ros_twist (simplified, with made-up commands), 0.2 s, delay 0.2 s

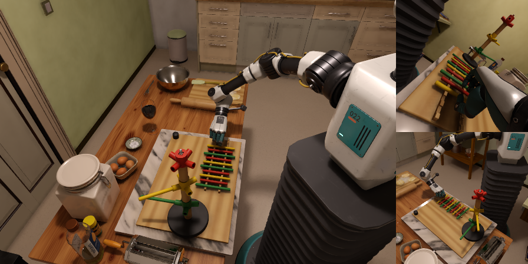R 186 -494 810, 19 29 -94, 51 79 34, 11, tips 18 28 106, 18 65 107, 6 43 74, -10 40 66, -21 39 60. Base. Camera 573 282 1712, -24 -69 -69, -93 36 -3

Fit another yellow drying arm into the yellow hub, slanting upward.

twist: {linear: {x: 0.000, y: 0.000, z: -0.080}, angular: {x: 0.00, y: 0.00, z: 0.00}}
gripper: {position: 0.005}
thumb: {thumb_x: 0.002, thumb_y: 0.025, thumb_z: -0.009}
index: {index_x: 0.002, index_y: -0.026, index_z: -0.009}
middle: {middle_x: 0.001, middle_y: 0.000, middle_z: -0.011}
ring: {ring_x: 0.000, ring_y: 0.000, ring_z: -0.010}
little: {little_x: 0.000, little_y: 0.002, little_z: -0.009}
cmd_vel: {linear: {x: 0.000, y: 0.000}, angular: {z: 0.00}}
